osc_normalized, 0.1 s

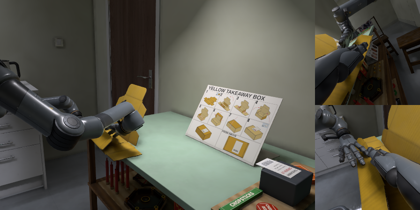R 498 -82 827, -64 37 -67, 54 84 -5, 27, tips 58 103 74, 33 142 96, 6 150 105, -22 145 96. L 466 72 783, 2 -37 -93, -27 89 -36, 28, tips 58 -103 74, 33 -143 96, 6 -153 102, -23 -152 86. Base. Camera 55 -1101 1261, 58 78 -23, 80 -60 2

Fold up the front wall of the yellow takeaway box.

[0.000, 0.000, 0.000, 0.000, 0.000, 0.000, 0.45, 0.000, 0.000, 0.000, 0.000, 0.000, 0.000, 0.000, 0.000, 0.000, 0.000, 0.000, 0.000, -0.002, -0.001, -0.009, 0.000, 0.000, 0.000, 0.41, 0.000, 0.000, 0.000, 0.000, 0.000, 0.000, 0.000, 0.000, 0.000, 0.006, 0.014, 0.008, 0.000, 0.000, 0.000]
